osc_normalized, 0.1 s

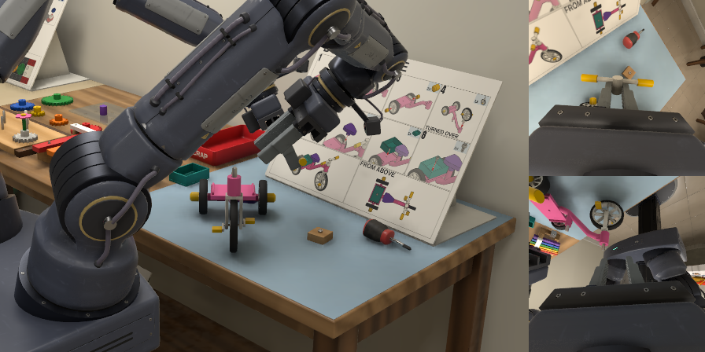R 396 -172 191, -50 53 -69, -63 -77 -13, 33. L 543 -106 114, 14 -51 -85, -71 -65 27, 17. Base. Camera -520 -1000 618, 69 63 -36, 68 -73 3

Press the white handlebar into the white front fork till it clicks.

[0.053, 0.061, 0.115, -0.055, -0.151, 0.034, 0.40, -0.047, 0.012, 0.068, -0.132, -0.074, -0.154, 0.85, 0.000, 0.000, 0.000]
